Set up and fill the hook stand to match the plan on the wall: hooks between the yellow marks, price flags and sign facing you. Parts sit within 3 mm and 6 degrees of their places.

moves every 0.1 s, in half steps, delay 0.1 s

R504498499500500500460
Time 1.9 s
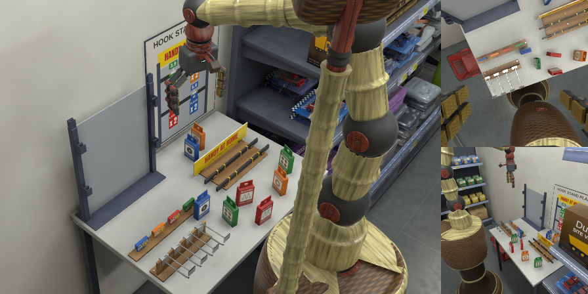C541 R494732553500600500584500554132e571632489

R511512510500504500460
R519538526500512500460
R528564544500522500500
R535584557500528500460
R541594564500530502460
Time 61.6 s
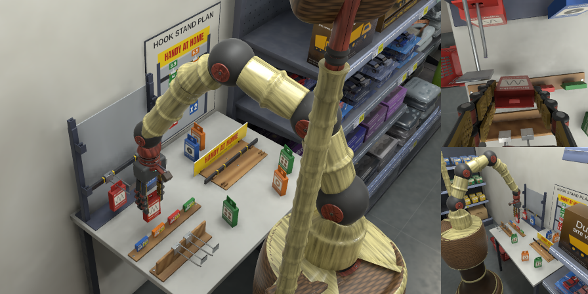C541 R458829552501600500567499574057e515675519

R456510499500492502500
R480502501500496502500
hold
hold
hold
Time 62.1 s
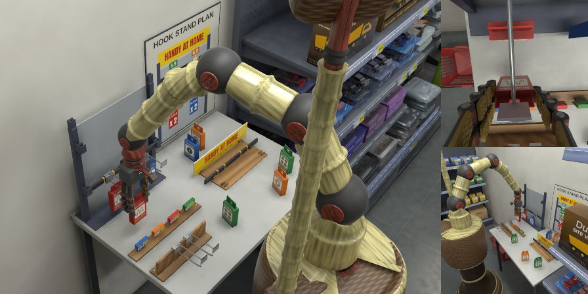C541 R450832552501600500563500578057e509681519

R490496509500500502500
R480494518501500504500
R476494521
R480498518
R478498520
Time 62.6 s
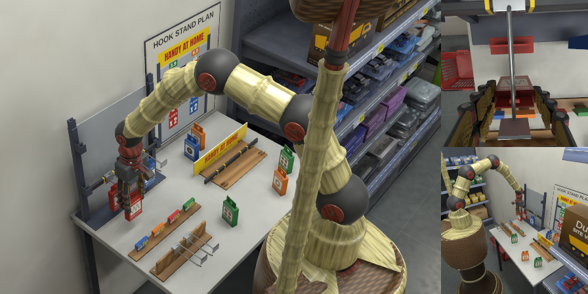C541 R445831556499600500563500578057e508683520

R480500520
R480498518
R483498515
R488500511
R494502508
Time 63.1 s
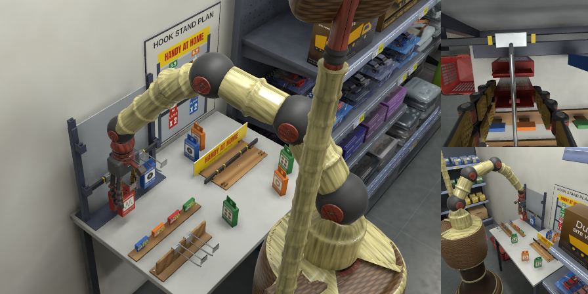C541 R439832560499600500563500578057e505687523

hold
hold
hold
R502498500500500500514
hold
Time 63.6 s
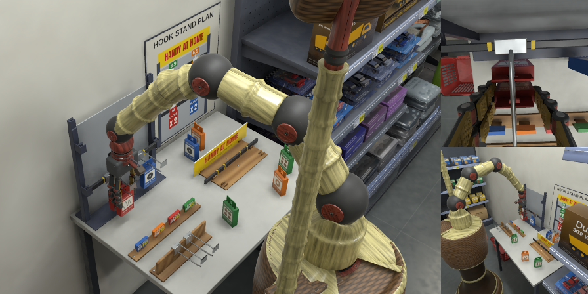C541 R439833561499600500563500578057e504688523

hold
hold
R504496499
hold
hold
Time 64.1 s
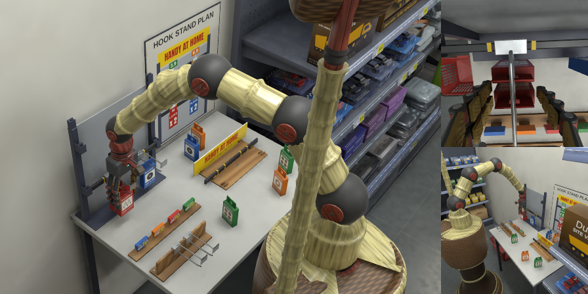C541 R439833561499600500563500578071e504689524

hold
R524486481
R550476460500500500509
R573468448500498500500
R587468453500492500500
R602478486500478500500
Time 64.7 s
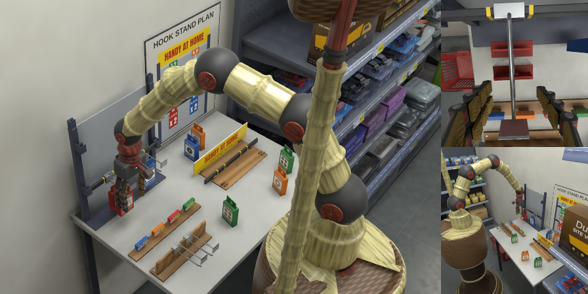C541 R448829554499600501562500578072e510680520

R609490523500464498500
R606498557498454499500
R594498577500448498500
R572498595500448498500
R550498607501450498500
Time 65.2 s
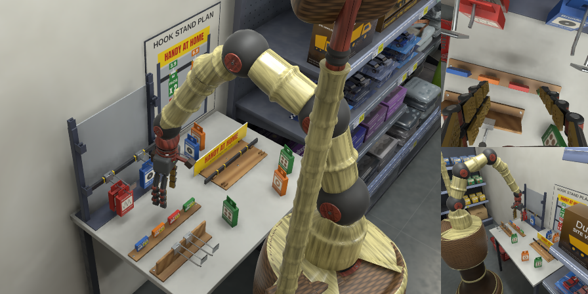C541 R474827562498600500532501595080e524671525

R530498618501450498500
R523500622501452498500
R520498625502454500500
R519498623502452500500
R519496623502452500500
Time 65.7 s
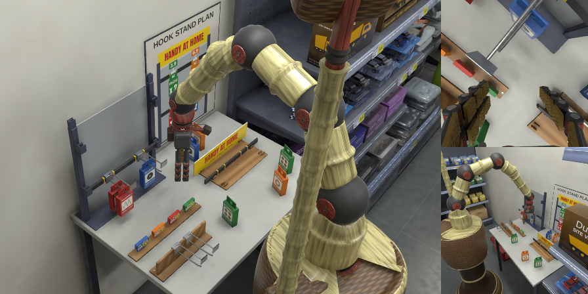C541 R483827593499600499486501599080e529678541

R521498621502454500500
R521498621502454501500
R520498619502454501500
R518498609504458499500
R516498593504464499500
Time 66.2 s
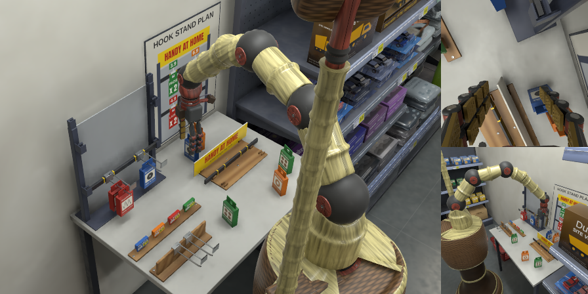C541 R488827626499600498445501583080e532692558

R512496569502472501500
R510496545502482501500
R505496521502492500500
R503496503502498500500
hold
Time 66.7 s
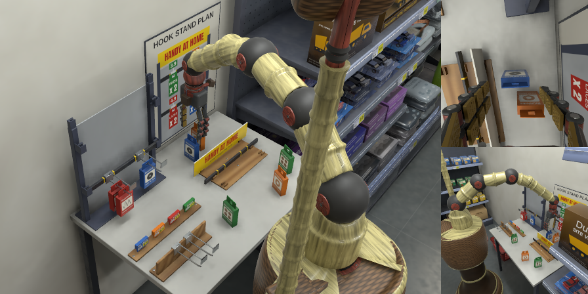C541 R490828643500600499428501569080e534701566

hold
hold
hold
R502522500500500500490
R502546500
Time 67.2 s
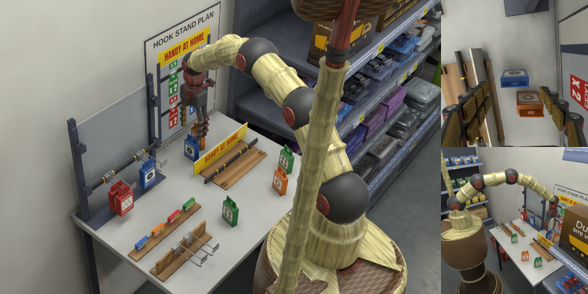C541 R490828643500600500428500569080e534701566

R503562497
R502558500
R502550500
R501536498
R503518497
